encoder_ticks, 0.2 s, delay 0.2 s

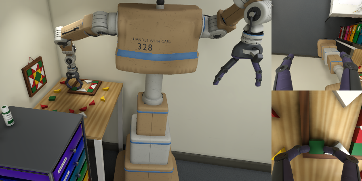R joints -46 62 -93 62 49 -1 8, -246 -554 20, 0 0 -100, 13 99 0, 33, tips 0 -25 130, 0 24 131. L joints 137 22 -123 85 -84 44 -127, 409 257 480, 0 0 -100, 0 -100 0, 126, tips 0 75 146, 0 -74 147. Torso joints 655. Base. Camera 1068 -95 840, -85 -1 -53, -2 100 3
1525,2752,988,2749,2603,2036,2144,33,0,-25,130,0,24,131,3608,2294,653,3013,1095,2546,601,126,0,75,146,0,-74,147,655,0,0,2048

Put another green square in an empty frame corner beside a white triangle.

1529,2750,990,2743,2597,2039,2147,18,0,-20,128,0,16,127,3608,2293,653,3013,1095,2546,602,126,0,75,146,0,-74,147,655,0,0,2048
